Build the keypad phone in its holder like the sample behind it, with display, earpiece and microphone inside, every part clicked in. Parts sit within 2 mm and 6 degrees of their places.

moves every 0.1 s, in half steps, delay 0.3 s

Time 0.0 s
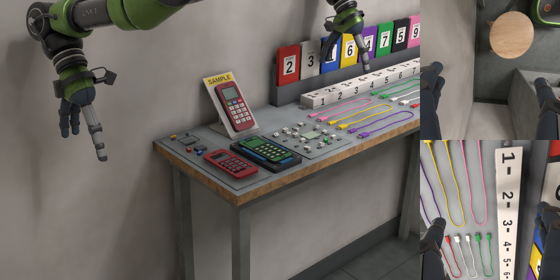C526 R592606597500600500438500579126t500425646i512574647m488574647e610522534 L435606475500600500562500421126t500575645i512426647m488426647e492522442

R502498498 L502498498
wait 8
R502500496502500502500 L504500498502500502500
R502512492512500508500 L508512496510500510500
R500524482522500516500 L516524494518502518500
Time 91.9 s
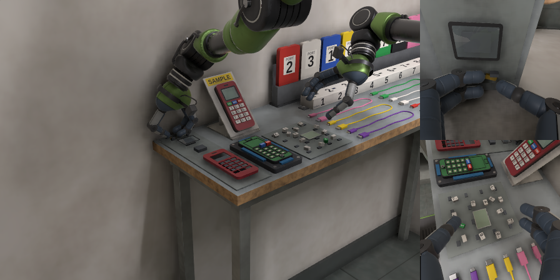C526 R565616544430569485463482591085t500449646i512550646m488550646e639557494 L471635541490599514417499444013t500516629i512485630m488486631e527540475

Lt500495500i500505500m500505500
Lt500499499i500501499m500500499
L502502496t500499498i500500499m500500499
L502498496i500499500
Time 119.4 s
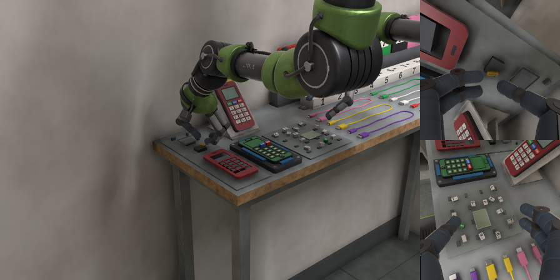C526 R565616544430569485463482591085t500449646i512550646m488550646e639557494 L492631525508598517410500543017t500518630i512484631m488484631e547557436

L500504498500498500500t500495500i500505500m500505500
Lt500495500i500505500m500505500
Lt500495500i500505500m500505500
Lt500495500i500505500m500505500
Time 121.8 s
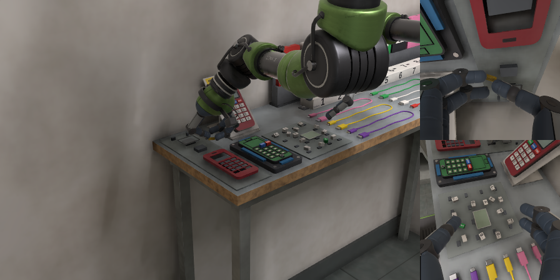C526 R565616544430569485463482591085t500449646i512550646m488550646e639557495 L497629526485593535412504453004t500511629i512487631m488493630e549557435

L528494500516394480500
L528494500516394478500
L526494500514394476500
L526494500514394474500
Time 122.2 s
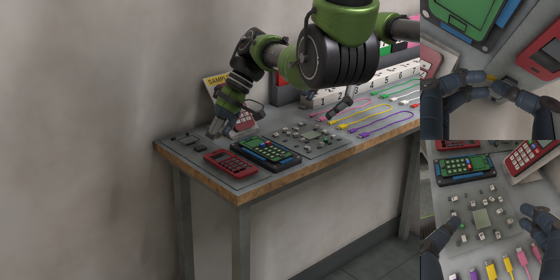C526 R565616544430569485463482591085t500449646i512550646m488550646e639557495 L501628526471590532459519411004t500511629i512487631m488493630e548556441

L524496500512394472500
L524496500510396472500
L524496500508396472500
L524496500506394472500
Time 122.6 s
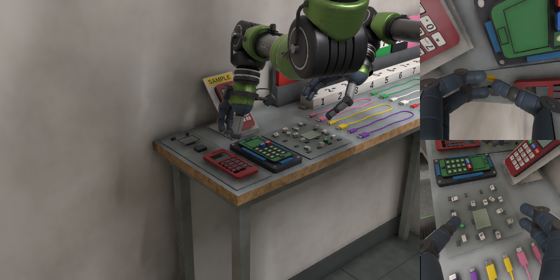C526 R565616544430569485463482591085t500449646i512550646m488550646e639557494 L506627526467592520523529407004t500511629i512487631m488493630e545554449

L524498500504394472500
L524498500502394472500
L524500500500394472500
L524500498498392472500
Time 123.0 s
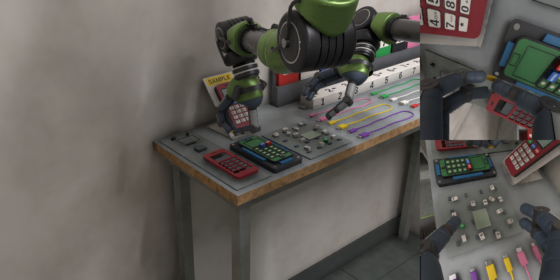C526 R565616544430569485463482591085t500449646i512550646m488550646e639557494 L511627526476597504583522448004t500511629i512487631m488493630e541553454

L524502498496392474500
L524502498494392476500
L524502498490392478500
L522504498486396480500
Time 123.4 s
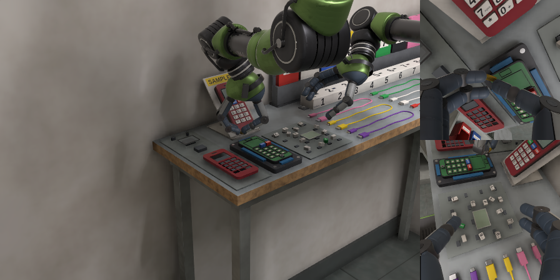C526 R565616544430569485463482591085t500449646i512550646m488550646e639557494 L514627526491599494600509502004t500511629i512487631m488493630e539553454

L518504500484414484500
L514504500484436488500
L508502498490464492500
L504500498
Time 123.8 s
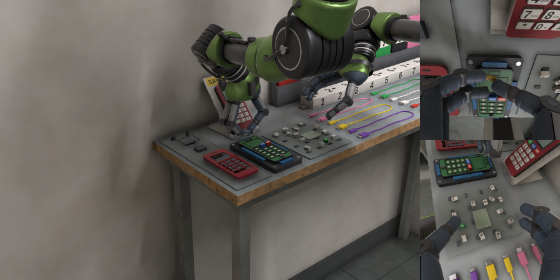C526 R565616544430569485463482591085t500449646i512550646m488550646e639557494 L519628526510599487579499561004t500511629i512487631m488493630e540554449

L502500498
hold
hold
L502506498498506500500
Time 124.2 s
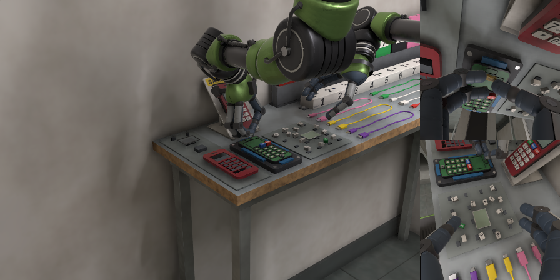C526 R565616544430569485463482591085t500449646i512550646m488550646e639557494 L520628526518597485564500577004t500511629i512487631m488493630e540554448

L502512500496510500500
L500512500
L500510500t500498499i500503499
L500506500t500499500i500501500
Lt500501500i500499500m500499500
